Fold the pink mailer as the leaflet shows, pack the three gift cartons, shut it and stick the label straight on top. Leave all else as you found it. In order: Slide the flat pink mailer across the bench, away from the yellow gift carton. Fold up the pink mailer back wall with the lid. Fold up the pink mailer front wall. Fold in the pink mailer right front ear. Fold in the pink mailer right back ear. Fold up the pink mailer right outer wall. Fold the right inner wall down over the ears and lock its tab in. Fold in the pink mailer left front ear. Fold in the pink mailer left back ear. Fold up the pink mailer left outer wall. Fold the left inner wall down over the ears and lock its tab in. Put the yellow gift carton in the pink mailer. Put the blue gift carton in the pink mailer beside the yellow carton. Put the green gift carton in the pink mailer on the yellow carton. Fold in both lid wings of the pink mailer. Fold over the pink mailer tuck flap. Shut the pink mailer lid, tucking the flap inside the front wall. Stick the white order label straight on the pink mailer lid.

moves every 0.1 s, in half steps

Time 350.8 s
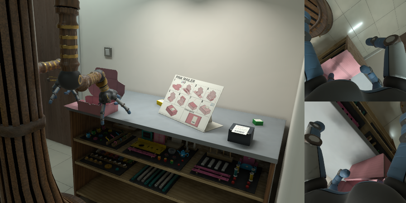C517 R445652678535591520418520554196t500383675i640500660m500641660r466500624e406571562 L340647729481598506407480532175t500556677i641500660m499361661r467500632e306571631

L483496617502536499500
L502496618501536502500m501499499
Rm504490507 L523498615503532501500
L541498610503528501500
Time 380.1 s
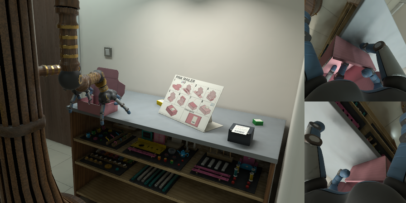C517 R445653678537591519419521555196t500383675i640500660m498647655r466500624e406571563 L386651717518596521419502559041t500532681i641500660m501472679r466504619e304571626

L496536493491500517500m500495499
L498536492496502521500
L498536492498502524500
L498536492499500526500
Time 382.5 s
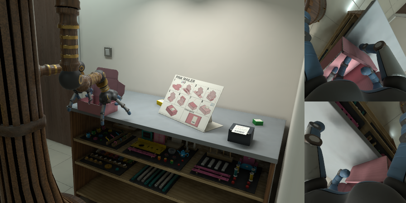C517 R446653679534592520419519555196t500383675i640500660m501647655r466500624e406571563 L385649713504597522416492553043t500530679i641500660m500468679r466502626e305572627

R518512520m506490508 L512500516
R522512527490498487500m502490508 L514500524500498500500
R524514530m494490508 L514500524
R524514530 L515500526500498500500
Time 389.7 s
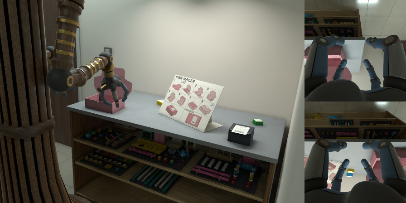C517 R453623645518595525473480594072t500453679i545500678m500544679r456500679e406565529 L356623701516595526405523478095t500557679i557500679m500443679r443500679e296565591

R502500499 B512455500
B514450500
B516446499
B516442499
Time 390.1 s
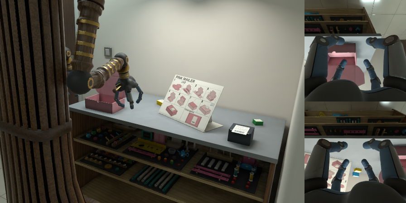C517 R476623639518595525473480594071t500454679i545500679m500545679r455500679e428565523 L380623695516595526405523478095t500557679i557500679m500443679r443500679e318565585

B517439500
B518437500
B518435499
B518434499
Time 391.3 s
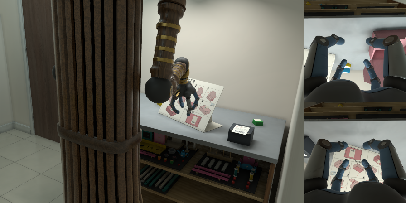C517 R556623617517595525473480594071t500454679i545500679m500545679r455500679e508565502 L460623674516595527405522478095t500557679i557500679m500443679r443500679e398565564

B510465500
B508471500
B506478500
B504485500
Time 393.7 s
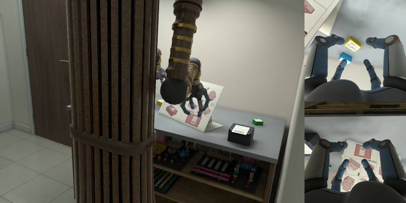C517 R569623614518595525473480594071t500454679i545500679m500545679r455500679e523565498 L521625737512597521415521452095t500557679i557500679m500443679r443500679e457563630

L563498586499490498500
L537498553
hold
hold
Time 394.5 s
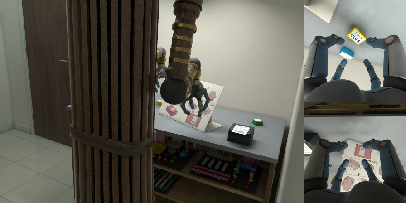C517 R569623614517595525473480594071t500454679i545500679m500545679r455500679e523565498 L528625747512597521417521449095t500557679i557500679m500443679r443500679e466555642

L499500503
hold
hold
hold
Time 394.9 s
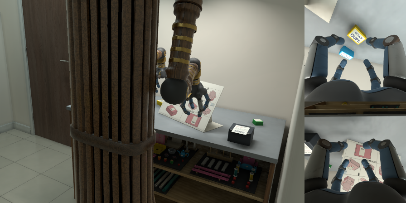C517 R569623614517595525473480594071t500454679i545500679m500545679r455500679e523565498 L528625747512597521417522449095t500557679i557500679m500443679r443500679e466555642

L501534502491500505500
L504570502483500510500
L504578502486502508500
L500572500495502503500
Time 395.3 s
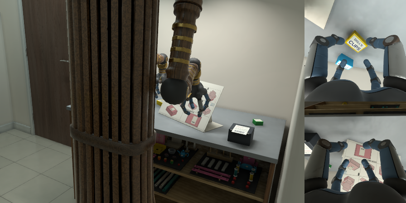C517 R569623614517595525473480594071t500454679i545500679m500545679r455500679e523565498 L529640748507599512415512448095t500557679i557500679m500443679r443500679e471548651

L498562497
L497548495
L498536497
L498528497
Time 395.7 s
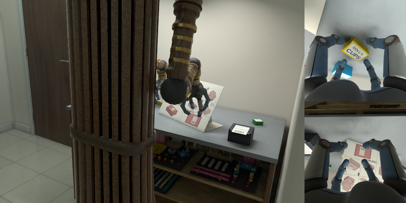C517 R569623614518595525473480594071t500454679i545500679m500545679r455500679e523565498 L528651747507599512415512448095t500557679i557500679m500443679r443500679e473544655

L499514498
hold
hold
hold
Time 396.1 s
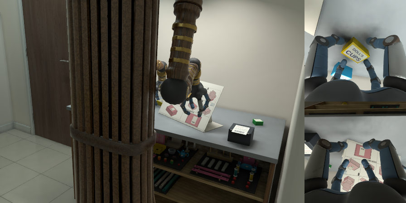C517 R569623614517595525473480594071t500454679i545500679m500545679r455500679e523565498 L528652747507599512416512448095t500557679i557500679m500443679r443500679e473544655

hold
hold
hold
L498496497
hold
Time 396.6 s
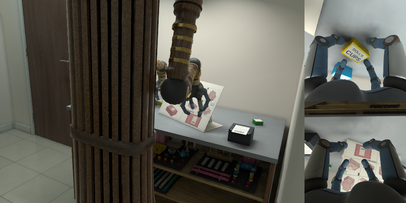C517 R569623614517595525473480594071t500454679i545500679m500545679r455500679e523565498 L528652747507599512416512448095t500557679i557500679m500443679r443500679e473544655

hold
hold
Lt500495500i494500500m500506500r505500500
Lt500489500i488500500m500512500r511500500
Lt500488500i487500500m500512500r512500500
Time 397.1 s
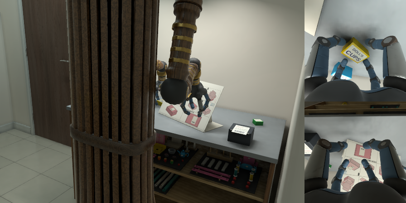C517 R569623614517595525473480594071t500454679i545500679m500545679r455500679e523565498 L528652747507599512416512448081t500550679i550500679m500450679r449500679e473544655

Lt500489500i493500500m500511500r511500500
Lt500497499i495500498m500505498r505500499
Lt500496498i491500497m500509497r508500497
Lt500495498i487500496m500510496r511500496
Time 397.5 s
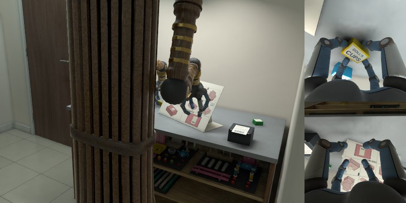C517 R569623614517595525473480594071t500454679i545500679m500545679r455500679e523565498 L528652747507599512416512448064t500543677i545500678m500459677r455500678e473544655

hold
hold
hold
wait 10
L499486498
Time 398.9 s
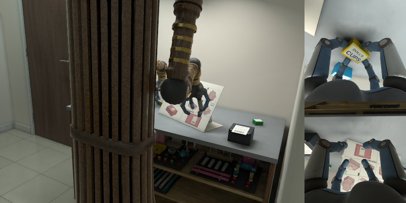C517 R569623614517595525473480594071t500454679i545500679m500545679r455500679e523565498 L528652747507599512416512448054t500539677i544500678m500465675r455500678e473544655

L499464498
L498448497505498497500
L495440491512498493500
L493438488516498491500
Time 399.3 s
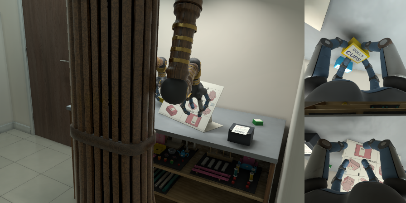C517 R569623614517595525473480594071t500454679i545500679m500545679r455500679e523565498 L528642747509598517416517448054t500539677i544500678m500465675r455500678e468551647

L486436483515496489500
L470438467510488490500
L455440449507480492500
L445440435504474491500
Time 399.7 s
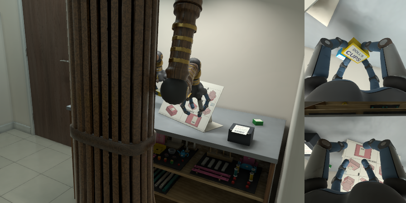C517 R569623614517595525473480594071t500454679i545500679m500545679r455500679e523565498 L522628740515595526423528443054t500539677i544500678m500465675r455500678e459561632

L433436423500470488500
L427434415499468487500
L426434413499466489500
L424434414499466489500
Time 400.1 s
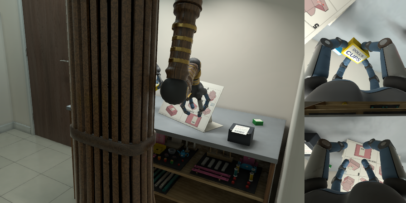C517 R569623614517595525473480594071t500454679i545500679m500545679r455500679e523565498 L507613723517594531442535426054t500539677i544500678m500465675r455500678e446569612

L427434415498468488500
L424440414496466489500
L419446415494466490500
L410476427488468491500
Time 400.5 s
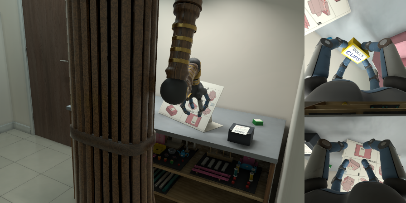C517 R569623614517595525473480594071t500454679i545500679m500545679r455500679e523565498 L490599705517593534466538414054t500539677i544500678m500465675r455500678e434571594

L399520444480468497500
L399554463474470503500
L400570478472472504500
L400572497474472503500
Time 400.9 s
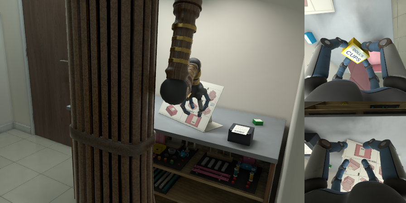C517 R569623614517595525473480594071t500454679i545500679m500545679r455500679e524565498 L468609696511597521487522403054t500539677i544500678m500465675r455500678e429571587

L397562517480468502500
L396550536487466501500
L399544548491464500500
L403540555494464501500
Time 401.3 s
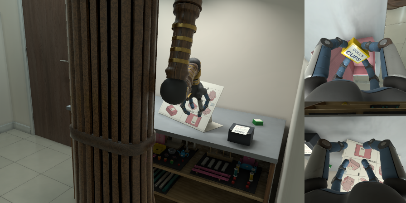C517 R569623614517595525473480594071t500454679i545500679m500545679r455500679e523565498 L445622703508599511512510401054t500539677i544500678m500465675r455500678e431571593

L404538557494464501500
L429526540496474500500
L470510517
L496498500502498503500
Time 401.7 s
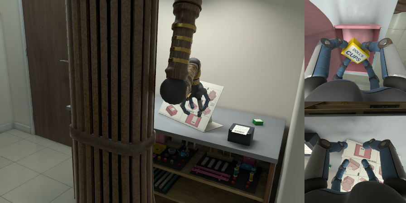C517 R569623615518595525473480594071t500454679i545500679m500545679r455500679e523565498 L431628712507599508530506405054t500539677i544500678m500465675r455500678e433571603

hold
L502496496
hold
hold
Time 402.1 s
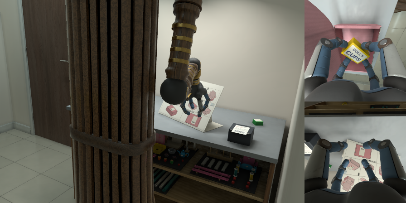C517 R569623614517595525473480594071t500454679i545500679m500545679r455500679e523565498 L431628712505599509530507405054t500539677i544500678m500465675r455500678e433571603

L503500501
hold
hold
L501502497
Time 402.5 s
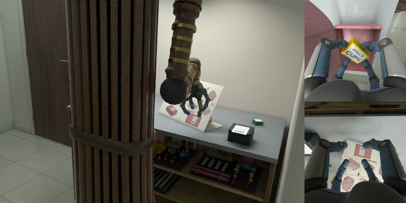C517 R569623614518595525473480594071t500454679i545500679m500545679r455500679e523565498 L431628712505599509530507405054t500539677i544500678m500465675r455500678e434571603

L502528499491500505500
L503554501483500510500
L504566502486500508500
L500564500
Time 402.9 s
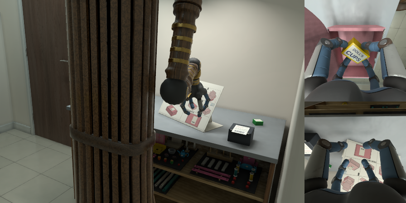C517 R569623614517595525473480594071t500454679i545500679m500545679r455500679e523565498 L431638713500600500530500405054t500539677i544500678m500465675r455500678e436570609

L499558498
L500552496
L500538496
L501524497
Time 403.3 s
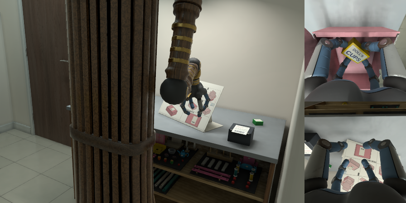C517 R569623614518595525473480594071t500454679i545500679m500545679r455500679e523565498 L431650712500600500530500405054t500539677i544500678m500465675r455500678e436570609

L502510499
hold
L499500498
Li488500496
Li491500497r507499498
Li497500499r502500500
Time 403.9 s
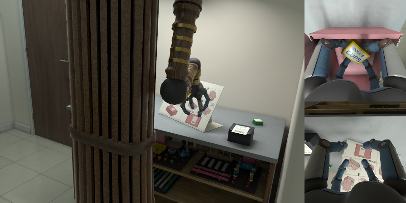C517 R569623614517595525473480594071t500454679i545500679m500545679r455500679e523565498 L431652712500600500530500405054t500539677i545500679m500466675r456501678e436570609

Lt500501500i501500500m500499500r499500500
Lt500502500i501500500m500498500r499500500
Lt500503500i502500500m500497500r498500500
Lt500503500i502500500m500497500r498500500
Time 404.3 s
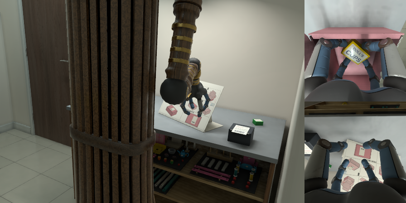C517 R569623614517595525473480594071t500454679i545500679m500545679r455500679e523565498 L431652713500600500530500405057t500541677i547500679m500464675r454501678e436570609

Lt500507501i505500500m500491501r494500500
Lt500510502i507500500m500487503r492500501
Lt500509502i505500500m500487503r494499501
Lt500506501m500490503r497499501
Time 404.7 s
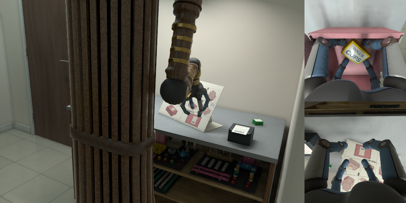C517 R569623614518595525473480594071t500454679i545500679m500545679r455500679e523565498 L431652712500600500530500405078t500550678i553500679m500453677r447501679e436570609

Lt500503500m500494501
hold
Lt500501500m500498500
hold
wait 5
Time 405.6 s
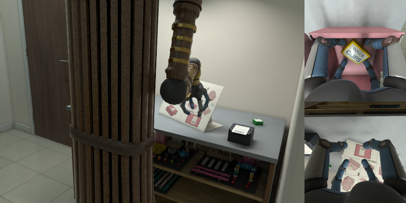C517 R569623614518595525473480594071t500454679i545500679m500545679r455500679e523565498 L431652713500600500530500405087t500553679i553500679m500447679r446500679e436570609

R525466483506500499500 L500478496t500506500i506500500m500494500r495500500
R552434470511500496500 L500454496r494500500
R562422463515500494500 L500432496505500497500m500494500
R562424463515500494500 L500418496509500495500t500502500
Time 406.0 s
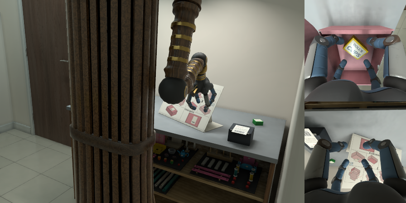C517 R578611610520593532473474593071t500454679i545500679m500545679r455500679e521563493 L431643712501600502530501405098t500559679i559500679m500441679r441500679e435571607

R562424463515500494500 L502410492510504494500i501500500
R557430467513500495500 L512412484514514492500
R535456480507500496500 L531426466516536496500
L549444449518556499500
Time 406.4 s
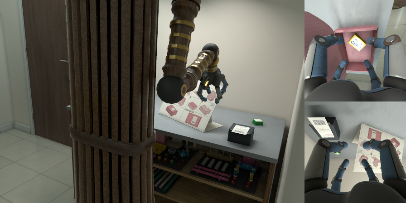C517 R589597604523589540471467590071t500454679i545500679m500545679r455500679e520562490 L435624709506599512517511402100t500560679i559500679m500440679r440500679e432571598

L560454440519566501500
R499500498 L561456438520568503500
L561458438521566504500
L562458439520566507500
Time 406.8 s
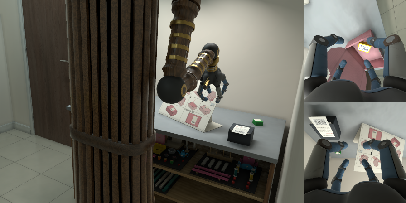C517 R589597604523589540471467590071t500454679i545500679m500545679r455500679e520562490 L448614696512597523467525409100t500560679i559500679m500440679r440500679e426570580

L560458440521566509500
L559460439524566510500
L559460439525564511500e442478439
L560458440526562513500
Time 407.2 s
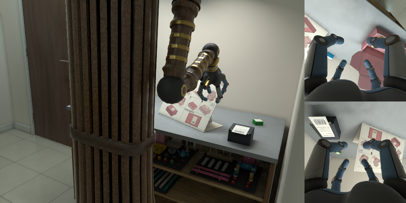C517 R589597604523589540471467590071t500454679i545500679m500545679r455500679e520562490 L461605683518593532426534442100t500560679i559500679m500440679r440500679e415566566

L560458440527562515500
L555462443526556513500
L533476465516534507500
hold
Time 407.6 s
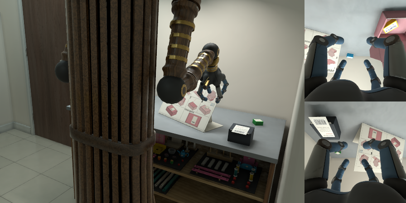C517 R589597603523589540471467590071t500454679i545500679m500545679r455500679e520562490 L472597672523589540407533481100t500560679i559500679m500440679r440500679e404562559

L500500500500502500500
hold
hold
hold
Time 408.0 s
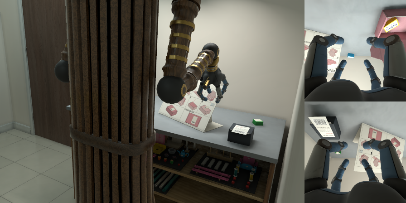C517 R589597604523589540471467590071t500454679i545500679m500545679r455500679e520562490 L473597673523589540407532482100t500560679i559500679m500440679r440500679e404562559

R500500500 L499500498
hold
hold
hold
R498502501 L497504499
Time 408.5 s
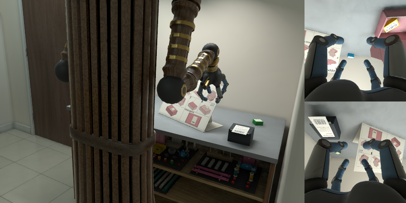C517 R589597604523589540471467590071t500454679i545500679m500545679r455500679e520562490 L473597672523589540407533482100t500560679i559500679m500440679r440500679e404562559

R500510500e500512500 L499512498e500512500
R499522498e500526500 L500522500e501526502
R499534498e499536498 L500534500e501538502
R500544500e499540498 L499544498e499540498
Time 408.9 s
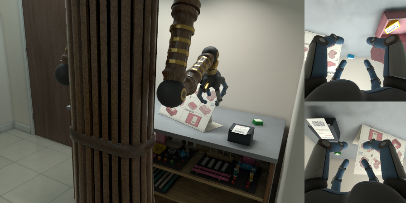C517 R589602604523589540471467590071t500454679i545500679m500545679r455500679e520567490 L473602673523589540407533482100t500560679i559500679m500440679r440500679e404566559

R500550500e498540497 L499550498e498540497
R499546498e498538497 L499546498e499540498
R499542498e499538498 L499540498e500540500
R499536498e500540500 L499536498e501540502
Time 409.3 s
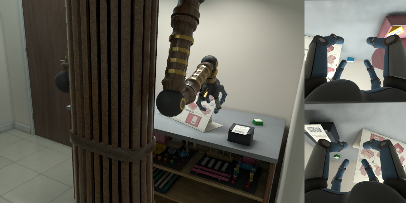C517 R589613604523589540471467590071t500454679i545500679m500545679r455500679e520576490 L472613672523589540407533482100t500560679i559500679m500440679r440500679e403575558

R499536498e500540500 L500536500e501540502
R499538498e500540500 L500538500e500540500
R500540500e500540500 L499540498e500540500
R500538500e500540500 L499540498e500540500
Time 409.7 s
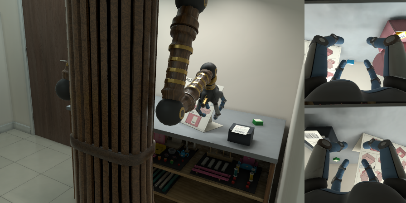C517 R589622604523589540471467590071t500454679i545500679m500545679r455500679e520584490 L472622673523589540407533482100t500560679i559500679m500440679r440500679e403584558

R499538498e500540500 L499538498e500540500
R499538498e499540498 L499538498e500540500
R499538498e500540500 L499538498e500540500
R499538498e500540500 L500538500e501540502
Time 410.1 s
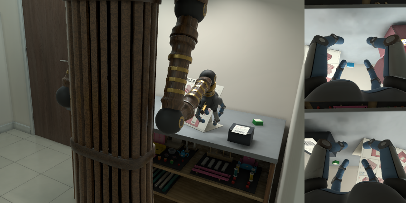C517 R589631604523589540471467590071t500454679i545500679m500545679r455500679e520593490 L472631672523589540407533482100t500560679i559500679m500440679r440500679e403593558

R502538499e500540500 L500538500e501540502
R502532499e499540503 L499532498e501540502
R499522498e500538504 L499522498e502538503
R497510499e501522502 L500510500e502522503
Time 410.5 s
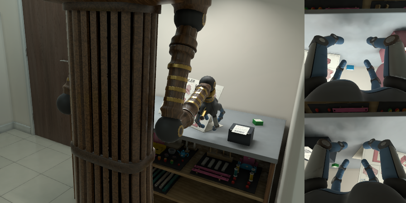C517 R589638604523589540471467590071t500454679i545500679m500545679r455500679e520602490 L472638672523589540407533482100t500560679i559500679m500440679r440500679e404602559

R500502500
hold
hold
hold
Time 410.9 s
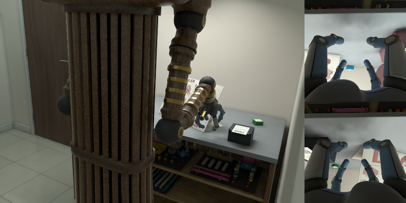C517 R589638604523589540471467590071t500454679i545500679m500545679r455500679e520603491 L472638673523589540407533482100t500560679i559500679m500440679r440500679e404603559

L528494537498496497500
L558490578496494493500
L571488597494492494500
L575488600494492494500
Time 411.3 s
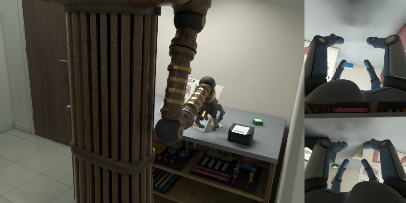C517 R589638604523589540471467590071t500454679i545500679m500545679r455500679e520603491 L485636689525589538410536476100t500560679i559500679m500440679r440500679e417609575

L575486600495492491500
L572484599495492491500
L572484599496492493500
L572484599496492493500
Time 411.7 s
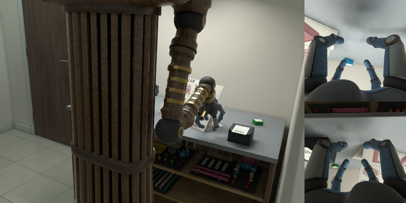C517 R589638604523589540471467590071t500454679i545500679m500545679r455500679e520603491 L502633712528589536414540469100t500560679i559500679m500440679r440500679e436612599

L574484598496492493500
L574484598496492493500
L572486599496492493500
L571486597495492491500
